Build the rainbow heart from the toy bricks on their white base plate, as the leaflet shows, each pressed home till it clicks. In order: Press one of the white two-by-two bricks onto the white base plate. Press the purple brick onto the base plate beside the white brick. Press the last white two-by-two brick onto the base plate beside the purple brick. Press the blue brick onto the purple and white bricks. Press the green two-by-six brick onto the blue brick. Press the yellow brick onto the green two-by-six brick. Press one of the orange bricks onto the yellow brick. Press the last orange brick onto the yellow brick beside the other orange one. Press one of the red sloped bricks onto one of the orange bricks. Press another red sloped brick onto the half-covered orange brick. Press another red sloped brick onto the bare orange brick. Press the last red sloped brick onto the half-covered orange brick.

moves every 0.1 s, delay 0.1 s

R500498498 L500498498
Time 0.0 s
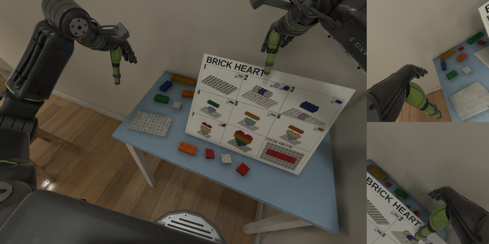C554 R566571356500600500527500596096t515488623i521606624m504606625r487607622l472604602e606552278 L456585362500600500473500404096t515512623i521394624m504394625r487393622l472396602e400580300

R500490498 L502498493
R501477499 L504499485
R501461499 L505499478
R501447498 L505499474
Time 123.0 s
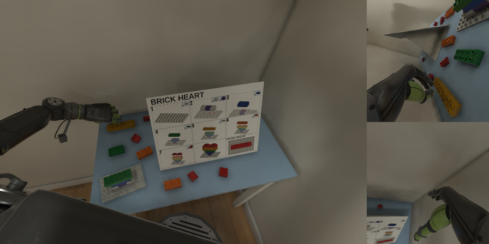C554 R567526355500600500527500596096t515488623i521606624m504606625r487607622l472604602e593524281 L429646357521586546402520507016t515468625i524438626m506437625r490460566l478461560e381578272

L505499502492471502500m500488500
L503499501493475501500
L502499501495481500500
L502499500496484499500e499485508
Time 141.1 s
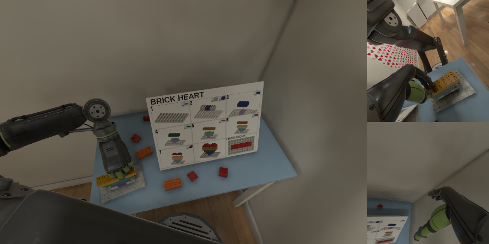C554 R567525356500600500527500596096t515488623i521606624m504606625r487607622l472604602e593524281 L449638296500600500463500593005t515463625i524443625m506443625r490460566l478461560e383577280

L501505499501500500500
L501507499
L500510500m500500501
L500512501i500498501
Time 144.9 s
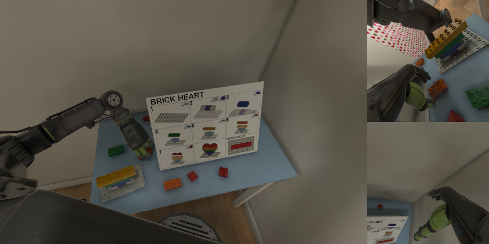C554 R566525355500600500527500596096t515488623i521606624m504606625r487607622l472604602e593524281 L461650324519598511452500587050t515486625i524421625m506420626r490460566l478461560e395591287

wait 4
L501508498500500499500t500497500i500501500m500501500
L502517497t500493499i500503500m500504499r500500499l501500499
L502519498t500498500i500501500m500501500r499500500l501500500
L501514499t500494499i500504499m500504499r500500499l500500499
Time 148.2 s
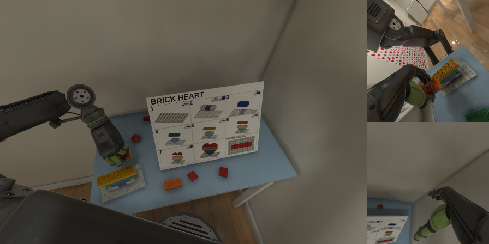C554 R567525355500600500527500596096t515488623i521606624m504606625r487607622l472604602e593524282 L450630302521597509465499594027t515475624i524433625m506432625r490459557l479460552e379568276

L504510483
L502507492
Lt501488497r499499499
hold
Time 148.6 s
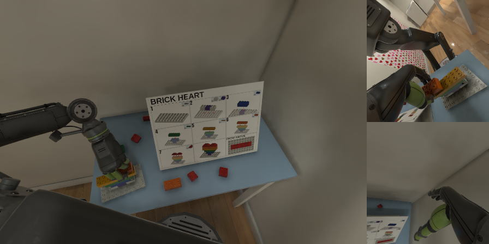C554 R567525356500600500527500596096t515488623i521606624m504606625r487607622l472604602e593524282 L451634296522597508466500594027t515475624i524433625m506432625r490458557l478459551e378568275

hold
hold
L500499499
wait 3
L500505499499498501500
L500510500498496501500
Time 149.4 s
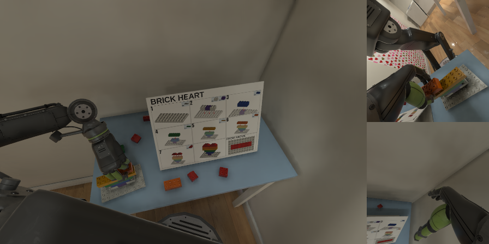C554 R567525355500600500527500596096t515488623i521606624m504606625r487607622l472604602e593524282 L451634296521597507465501594027t515475624i524433625m506432625r490458556l478459551e378568275

L501507500
L501501499t502488497r500499500
hold
hold
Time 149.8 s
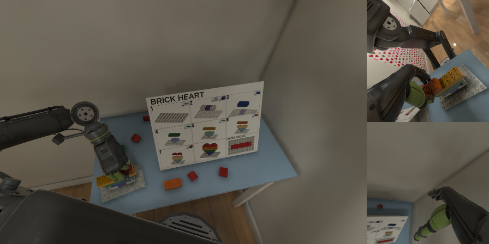C554 R567525355500600500527500596096t515488623i521606624m504606625r487607622l472604602e593524281 L451637296520598506462502593027t515475624i524433625m506432625r490458556l478459551e379570275

hold
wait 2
L501499499
L502500499499500501500
L503501499
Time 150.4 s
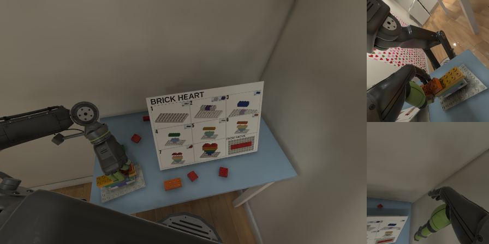C554 R567525355500600500527500596096t515488623i521606624m504606625r487607622l472604602e593524282 L451637296520598506462502593027t515475624i524433625m506432625r490457556l478459551e379570275

L502501499500500500500
L501501499
L501502499
hold
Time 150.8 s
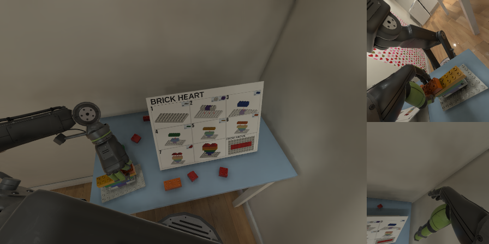C553 R567525356500600500527500596096t515488623i521606624m504606625r487607622l472604602e593524282 L452637296520598506462502593027t515475624i524433625m506432625r490457556l478459551e379571275

hold
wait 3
L500505499t503478494i498512497m499510497r500500501l500500501
L500508499t504464486i497519493m499517493
L501511499t506459482i497522492m499520492
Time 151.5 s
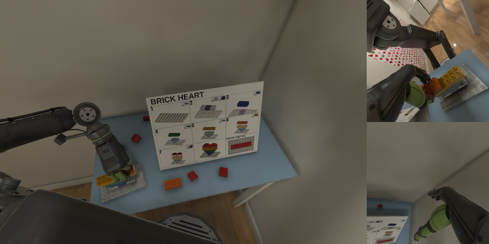C553 R567525356500600500527500596096t515488623i521606624m504606625r487607622l472604602e593524282 L452638296520598506462502593026t515474624i524434625m506433624r490457557l478459552e379571275

L501513499t506459481m499520492r500500499l501500499
L500512499
L500512499
Lt506459481
L501511499
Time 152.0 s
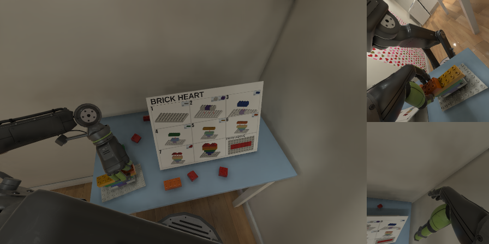C553 R567525356500600500527500596096t515488623i521606624m504606625r487607622l472604602e593524282 L452639297521598506462502593025t514474623i524434625m505433624r490457556l479459551e379572276

L501505499
L500500499
L501500499
L501500499
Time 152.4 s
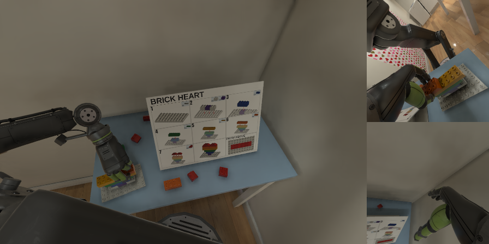C554 R567525356500600499527501596096t515488623i521606624m504606625r487607622l472604602e593524282 L452639296520598505462503593025t514474624i524434625m505433624r490457556l479459551e379572275

hold
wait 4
Lt502478493i498511497m500510496
L501499499t500501500i500501500m500501500
Lt500502500i500498500m500498500
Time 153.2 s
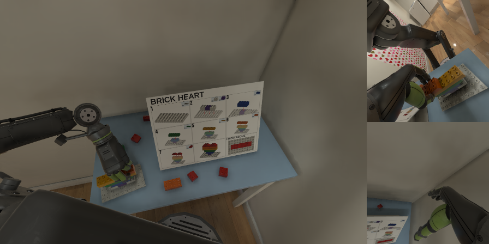C554 R567525356500600500527500596096t515488623i521606624m504606625r487607622l472604602e593523282 L452638296520598505462503593026t514474624i524434625m505433625r490457556l479459551e379572275

Lt500504500i500496500m500496500
Lt500509500i500489500m500489500r500501502l500501501
L501497498t501513500i500487500m500487500r500501504l501503503
L502484498t501508500i500492500m501492500l500502505
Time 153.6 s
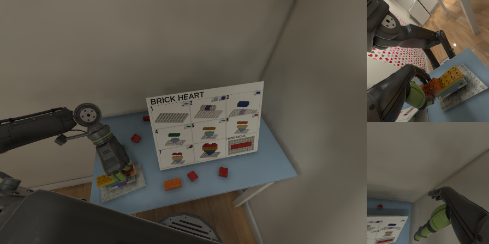C554 R567525356500600500527500596096t515488623i521606624m504606625r487607622l472604602e593523281 L452638296520598506462503593041t514481624i524426625m505425625r490458557l478459552e379572275

L507472498500501501500t501502500m501498500r500501506
L526471497499502503500e512516516
L547478495498503505500r500501505l501500502
L559491494498505506500r500500502
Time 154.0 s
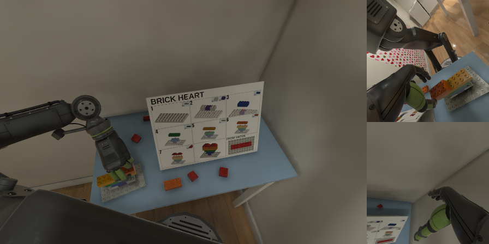C553 R567525355500600500527500596096t515488623i521606624m504606625r487607622l472604602e593524282 L460629296517598504464502593051t515486624i524420625m506421625r490459563l478461556e386579282

L562504494498506507500r500500502l500500502
L559517494499505508500l500500502
L552528494499505508500
L536535495499504506500
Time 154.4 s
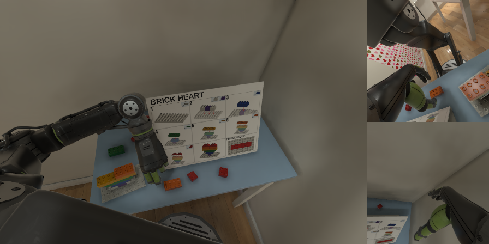C554 R567526355500600499527500596096t515488623i521606624m504606625r487607622l472604602e593524281 L484633293506600501472501596050t515486624i524420625m506421625r490460566l478461559e412599296

L519537497500503504500l500500501
L507532497500502502500
L502524498
L500512499
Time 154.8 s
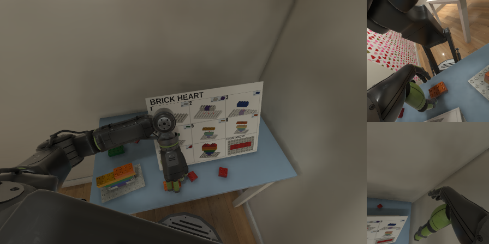C554 R566526355500600500527500596096t515488623i521606624m504606625r487607622l472604602e593524281 L492648292500600500476500597050t515486624i524420625m506421625r490460566l478461560e419605296

L500503499500500500500
hold
hold
hold
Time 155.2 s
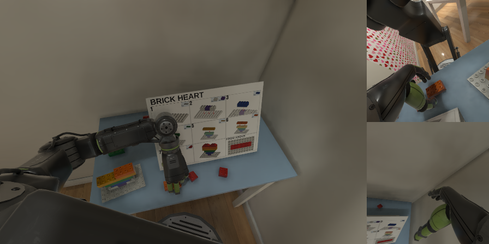C554 R566526355500600500527500596096t515488623i521606624m504606625r487607622l472604602e593524281 L492650292500600500476500597050t515486624i524420625m506421625r490460566l478461560e419605295

hold
L499500499
hold
L499499499
hold
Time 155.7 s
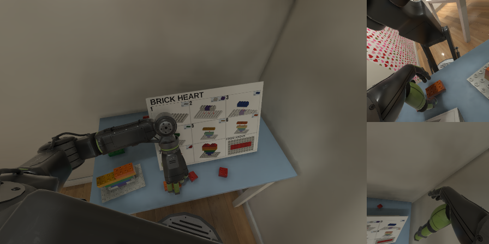C554 R566526355500600500527500596096t515488623i521606624m504606625r487607622l472604602e593524281 L492650292500600500476500597050t515486624i524420625m506421625r490460566l478461560e419605295

hold
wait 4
L501509497500501500500t500496500i500502500m500501500
L502518495500502500500t501481498i499509499m500508499r500500498l501500498
L502518496t500493500i500503500m500503500r500500499l501500500
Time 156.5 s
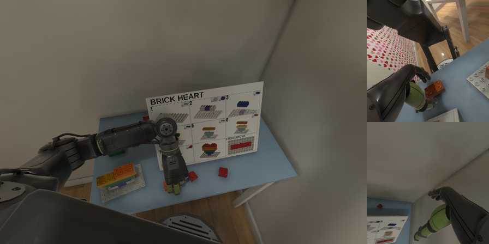C554 R566526355500600500527500596096t515488623i521606624m504606625r487607622l472604602e593524281 L492654291500600499478500597043t515481624i524423625m506423625r490460566l479461559e420606294

L501514498t501479495i499511498m500511497r500500498l500499498
L500508499t499508501i500498500m500499501r500500501l500500501
hold
Lt499512502i501496501m500496502
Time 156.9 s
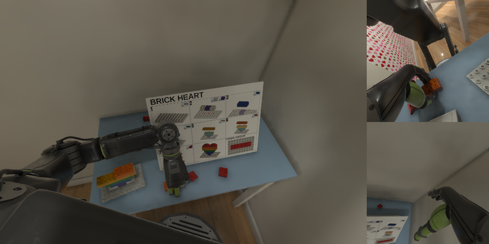C554 R566526355500600500527500596096t515488623i521606624m504606625r487607622l472604602e593524281 L492658291500600500478500598036t515478624i523426625m506426625r490460565l479461559e420607293

Lt500505501
L500499499t500495500i500504500m500505500
L500500499i500505500
Lt500494500i500505500m500506500
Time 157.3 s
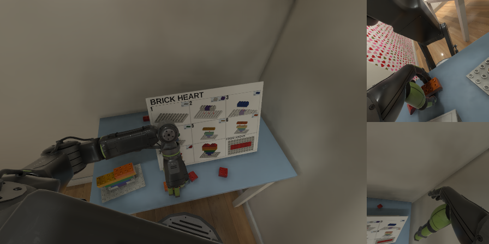C554 R566526355500600500527500596096t515488623i521606624m504606625r487607622l472604602e593524281 L492659291500600500478500598035t515478624i524428625m506428625r490460566l479461559e420607293

Lt500495500i500504500m500505500
Lt500496500i500505500m500505500
Lt500501500i500505500m500501500
Lt500498499i500501500m500502499
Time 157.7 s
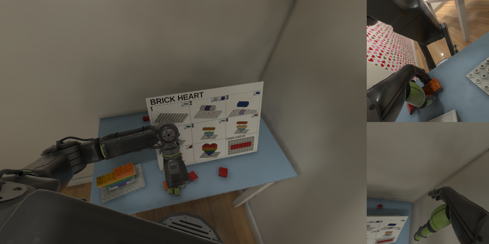C554 R566526355500600500527500596096t515488623i521606624m504606625r487607622l472604602e593524281 L492659291500600500478500598029t515476625i524432626m506432626r490460566l479461559e420607293

Lt501492498i499501499m500503498r500500499l500500499
L500497499t501486497i499503499m500505498r500500497l501500497
L500486499t501486497i499505499m500506498
L500472499r500500497
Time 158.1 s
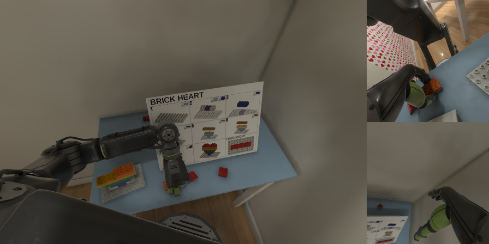C554 R566526355500600500527500596096t515488623i521606624m504606625r487607622l472604602e593524281 L492656291500600500478500598027t515474624i523431625m507432625r490460563l479461557e420607294

L500457499500499500500m499507498r500500497l501500497
L497448499500498500500
L487446499500497500500r500500497
L475451498500497500500r500500497l500500498
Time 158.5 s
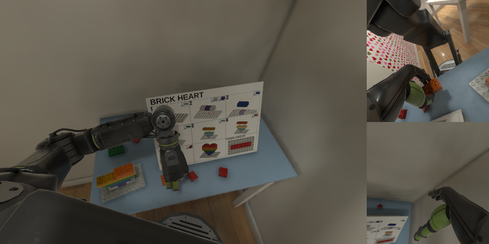C554 R566526355500600500527500596096t515488623i521606624m504606625r487607622l472604602e593524281 L490635291500600500475500597027t515474624i523431625m506432625r490460560l480461554e417601298

L459465498500497500500
L447481498500496500500
L442493497499496500500r499499498l500499499
L440498498499497501500
